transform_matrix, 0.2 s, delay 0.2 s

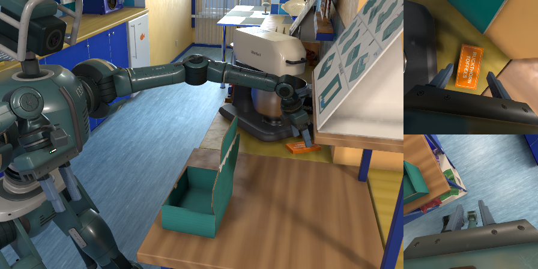R 330 -218 182, 37 0 -93, 1 -100 0, 35. L 605 588 45, 28 26 -93, 69 -73 0, 78. Base. Camera 891 -711 658, -42 80 -42, 89 46 1
right matrix: 0.928 0.007 0.373 0.330 0.007 -1.000 0.004 -0.218 0.373 -0.001 -0.928 0.182; gripper: 0.035
left matrix: 0.672 0.686 0.279 0.605 0.636 -0.727 0.257 0.588 0.379 0.004 -0.925 0.045; gripper: 0.078
base: 0.000 0.000 0.000

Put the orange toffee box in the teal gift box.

right matrix: 0.928 0.007 0.373 0.330 0.006 -1.000 0.004 -0.218 0.373 -0.001 -0.928 0.182
left matrix: 0.651 0.711 0.267 0.609 0.660 -0.703 0.264 0.595 0.376 0.004 -0.927 0.020
